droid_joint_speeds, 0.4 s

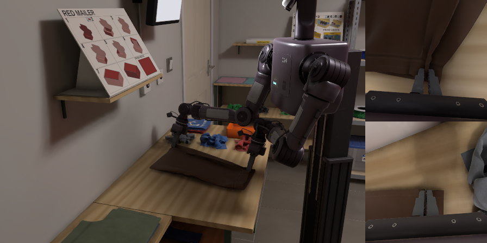R joints 19 -1 51 78 -14 -78 -1, 510 -476 811, 35 7 -93, -53 -81 -26, 3. L joints 21 -3 -107 91 49 -98 23, 198 -132 809, 29 7 -96, -53 -82 -22, 8. Torso joints 805. Base. Camera 692 1219 1512, -13 -94 -32, -99 14 -2

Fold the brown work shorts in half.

[0.00, 0.00, 0.00, 0.00, 0.00, 0.00, 0.00, 0.95, 0.00, 0.00, -0.01, 0.01, 0.01, 0.02, 0.01, 0.95, 0.000, 0.000, 0.000, 0.000]
